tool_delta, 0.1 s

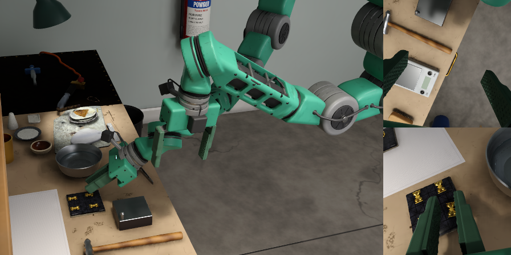R -215 804 1043, -78 61 -10, -13 0 99, 20. L 12 620 927, -13 99 6, 88 9 46, 104. Base. Camera 839, 3 51 86, 100 -6 0

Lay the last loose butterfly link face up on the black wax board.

R504501466500500500540 L500500500 B500500500
